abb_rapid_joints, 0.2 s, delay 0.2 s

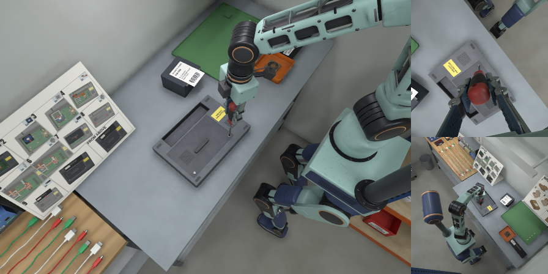R joints -46 7 -19 116 3 57 140, 371 184 190, 0 0 -100, -91 42 0, 31. Torso joints 355. Base. Camera 177 574 884, 27 -36 -89, -79 -61 0
MoveAbsJ [-46.0,7.1,-19.1,116.5,3.0,56.9,140.5], vmax, fine, tool0;
g_MoveTo 31.3;
Set_torso [354.8];
Set_base [0.0,0.0,0.0];

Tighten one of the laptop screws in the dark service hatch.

MoveAbsJ [-46.0,6.8,-19.0,116.2,2.6,57.5,139.8], vmax, fine, tool0;
g_MoveTo 22.4;
